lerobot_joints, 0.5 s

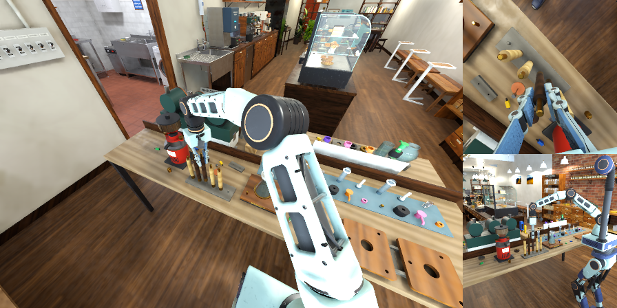R joints -41 49 26 66 -21 68 6, 392 507 195, 0 1 -100, -87 50 0, 21. Torso joints 384. Base. Head 25 44. Camera -6 170 724, 65 30 -69, 42 -91 0
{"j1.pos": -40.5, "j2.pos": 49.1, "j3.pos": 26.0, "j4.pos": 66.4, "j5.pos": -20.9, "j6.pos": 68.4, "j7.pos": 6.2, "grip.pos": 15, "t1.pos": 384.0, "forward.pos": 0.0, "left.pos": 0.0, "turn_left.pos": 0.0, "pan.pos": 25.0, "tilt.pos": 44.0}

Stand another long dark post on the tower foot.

{"j1.pos": -40.6, "j2.pos": 48.2, "j3.pos": 26.2, "j4.pos": 65.3, "j5.pos": -20.5, "j6.pos": 70.5, "j7.pos": 5.8, "grip.pos": 7, "t1.pos": 384.1, "forward.pos": 0.0, "left.pos": 0.0, "turn_left.pos": 0.0, "pan.pos": 25.0, "tilt.pos": 44.0}
